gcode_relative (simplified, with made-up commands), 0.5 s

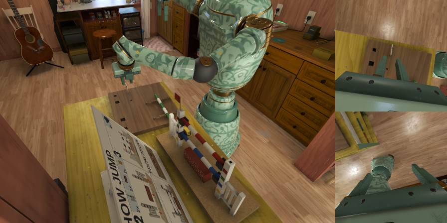R 337 -237 286, 0 0 -100, 0 -100 0, 110. L 618 96 106, 3 -44 -89, -100 -6 0, 26. Base. Camera 675 860 559, -24 -72 -65, -95 32 -1

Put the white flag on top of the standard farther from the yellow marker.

T2 G91 G1 X1.6 Y-13.6 Z-28.1 A-0.4 B0.4 C2.0 S25.7
